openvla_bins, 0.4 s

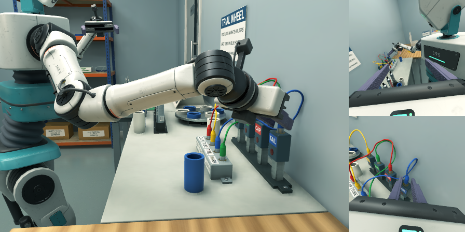R 238 14 603, 67 32 67, 65 16 -74, 29. L -319 -368 1159, 30 43 -85, -95 12 -27, 128. Camera 306, 0 -97 -23

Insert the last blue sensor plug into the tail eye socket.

108 121 109 126 128 130 59 128 128 128 128 128 128 255
